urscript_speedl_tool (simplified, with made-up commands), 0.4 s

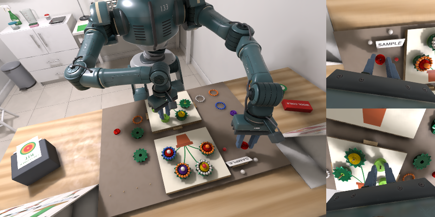R -36 502 425, 0 100 0, -78 0 -62, 22. L 242 503 270, -1 99 -15, -100 0 8, 30. Base. Camera 568, -6 74 67, 100 9 0

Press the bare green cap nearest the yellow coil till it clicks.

right: speedl(in_tool([-0.002, -0.001, 0.044, 0.02, -0.01, 0.00]), a=5)
right: rq_move(204)
left: speedl(in_tool([-0.056, 0.059, -0.074, -0.02, 0.00, 0.14]), a=5)
left: rq_move(204)
set_base([0.000, 0.000, 0.000])
